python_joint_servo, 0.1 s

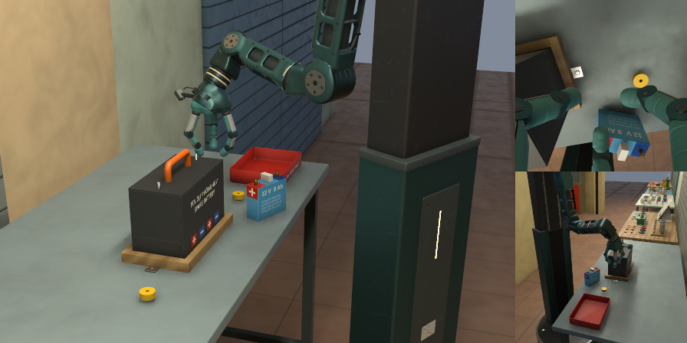R joints -6 1 104 38 -90 113, 394 101 936, 0 0 -100, -20 -98 0, 45, tips 0 -31 152, 27 15 152, -26 15 152. Torso joints 841. Base. Camera -842 1039 1450, 71 -62 -35, -66 -75 0
arm.servo_j([-0.105, 0.010, 1.817, 0.657, -1.574, 1.967])
arm.gripper.move(0.045)
arm.move_thumb(0.000, -0.031, 0.152)
arm.move_index(0.027, 0.015, 0.152)
arm.move_middle(-0.026, 0.015, 0.152)
torso.move(0.841)
base.move(0.000, 0.000, 0.000)

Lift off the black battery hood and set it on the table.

arm.servo_j([-0.224, 0.042, 1.922, 0.644, -1.646, 2.101])
arm.move_middle(-0.026, 0.015, 0.153)
